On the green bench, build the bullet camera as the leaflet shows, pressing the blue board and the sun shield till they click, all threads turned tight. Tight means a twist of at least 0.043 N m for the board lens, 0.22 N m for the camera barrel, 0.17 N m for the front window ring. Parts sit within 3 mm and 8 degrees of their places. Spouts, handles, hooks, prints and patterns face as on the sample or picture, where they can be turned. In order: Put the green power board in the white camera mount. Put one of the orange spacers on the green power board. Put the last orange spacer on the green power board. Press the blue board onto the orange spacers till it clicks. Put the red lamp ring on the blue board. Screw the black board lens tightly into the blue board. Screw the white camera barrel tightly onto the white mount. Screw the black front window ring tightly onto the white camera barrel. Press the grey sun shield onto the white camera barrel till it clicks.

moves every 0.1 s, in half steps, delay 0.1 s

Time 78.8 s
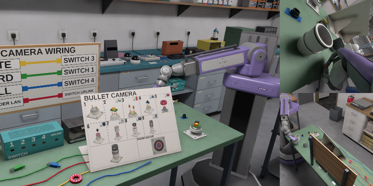C520 R530648588470595506481500402000t517538604i519556603m507533577r492529570l483531561e571592616

R530444418505466497500
R539452405505462497500
R548462401503460497500
R555470402501460498500
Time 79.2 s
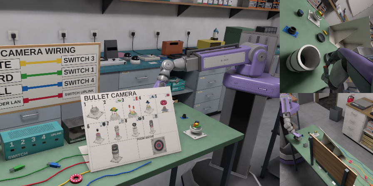C520 R535637574470595503500504400000t517538604i519556603m507533577r492529570l483531561e570583606

R562478403501460498500
R568482402500462497500
R574488408498464499500
R578492412496466499500
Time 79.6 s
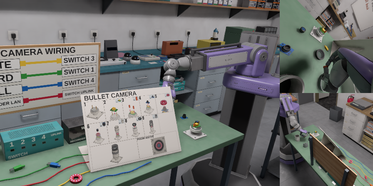C520 R546633555471596498526505404000t517538604i519556603m507533577r492529570l483531561e573579591

R583494418496468499500
R586494421496472499500
R592494426496474499500
R593494432493478499500
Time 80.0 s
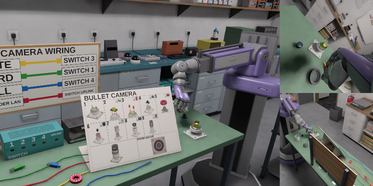C520 R562631538472596490546504411000t517538604i519556603m507533577r492529570l483531561e581578579

R586494442493482499500
R574496453494486498500
R552502470497490497500
R528508482
